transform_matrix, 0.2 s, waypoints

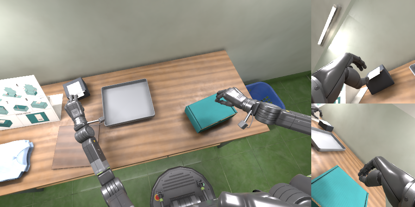R 470 -233 192, 37 17 -91, 83 39 40, 0, tips 15 42 124, 23 51 125, 7 51 125, -10 41 61, -22 40 55. L 693 491 116, 80 21 -56, -54 -14 -83, 26, tips 15 -27 124, 23 -67 125, 6 -67 125, -10 -40 66, -21 -39 60. Base. Camera 189 139 910, 43 -8 -90, -23 -97 -3
right matrix: -0.422 0.829 0.366 0.470 0.907 0.385 0.172 -0.233 0.002 0.405 -0.914 0.192; gripper: 0.000; thumb: 0.015 0.042 0.124; index: 0.023 0.051 0.125; middle: 0.007 0.051 0.125; ring: -0.010 0.041 0.061; little: -0.022 0.040 0.055
left matrix: 0.251 -0.540 0.804 0.693 -0.968 -0.139 0.209 0.491 -0.001 -0.830 -0.557 0.116; gripper: 0.026; thumb: 0.015 -0.027 0.124; index: 0.023 -0.067 0.125; middle: 0.006 -0.067 0.125; ring: -0.010 -0.040 0.066; little: -0.021 -0.039 0.060
base: 0.000 0.000 0.000

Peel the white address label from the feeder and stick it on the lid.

right matrix: -0.422 0.829 0.367 0.470 0.907 0.386 0.171 -0.232 0.000 0.405 -0.915 0.192; thumb: 0.015 0.046 0.122; index: 0.023 0.048 0.125; middle: 0.006 0.049 0.124; ring: -0.010 0.040 0.061; little: -0.021 0.040 0.055
left matrix: 0.253 -0.515 0.819 0.705 -0.968 -0.137 0.212 0.499 0.003 -0.846 -0.533 0.086; gripper: 0.023; thumb: 0.015 -0.029 0.124; index: 0.023 -0.065 0.125; middle: 0.006 -0.065 0.125; little: -0.021 -0.039 0.059
